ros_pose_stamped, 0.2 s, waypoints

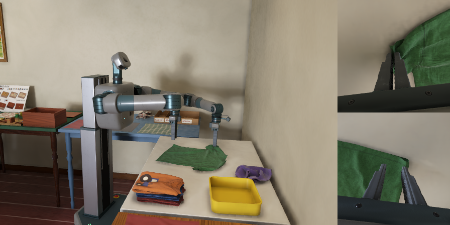R 427 116 860, -1 -1 -100, 0 100 -1, 34. L 704 203 812, -1 0 -100, 4 -100 0, 5. Base. Camera 940 -1720 1472, -28 93 -22, 96 29 2
right_pose: {position: {x: 0.4270, y: 0.1158, z: 0.8596}, orientation: {x: 0.000, y: -1.000, z: 0.004, w: 0.003}}
right_gripper: {position: 0.0338}
left_pose: {position: {x: 0.7037, y: 0.2031, z: 0.8125}, orientation: {x: -1.000, y: -0.018, z: 0.003, w: 0.001}}
left_gripper: {position: 0.0048}
base: {forward: 0.0000, left: 0.0000, turn_left: 0.000}

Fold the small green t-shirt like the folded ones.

right_pose: {position: {x: 0.4331, y: 0.1316, z: 0.8156}, orientation: {x: 0.013, y: -1.000, z: 0.001, w: -0.001}}
left_pose: {position: {x: 0.7040, y: 0.2036, z: 0.8121}, orientation: {x: -1.000, y: -0.018, z: 0.003, w: 0.001}}
left_gripper: {position: 0.0068}
base: {forward: 0.0000, left: 0.0001, turn_left: 0.000}
